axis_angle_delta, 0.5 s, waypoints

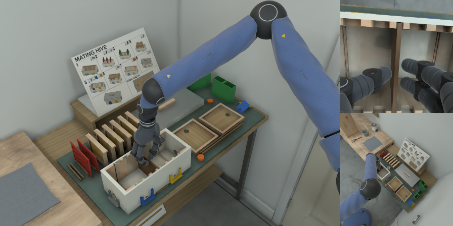R 468 -851 149, 8 3 -100, 97 24 9, 13, tips 0 -18 176, 15 17 178, -15 17 178. Base. Camera 818 -18 1189, -36 -65 -66, -87 49 -1

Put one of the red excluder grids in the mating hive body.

position: 3.3 -2.9 4.7; gripper: 1.3; thumb: 0.0 0.0 0.0; index: 0.0 0.0 0.0; middle: 0.0 0.0 0.0
base: 0.0 0.0 0.0
